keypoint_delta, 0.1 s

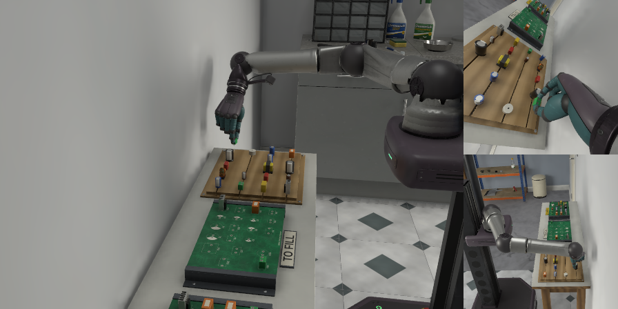R 5 525 1356, -1 100 -3, -34 -3 -94, 6, tips 15 32 124, 15 61 125, 6 44 68, -10 40 59, -21 41 54. Base. Camera 586, 0 39 92, 100 1 0

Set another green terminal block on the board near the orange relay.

R512495455499499490492499508t501514496i503486495m500500498r500501498l500500498
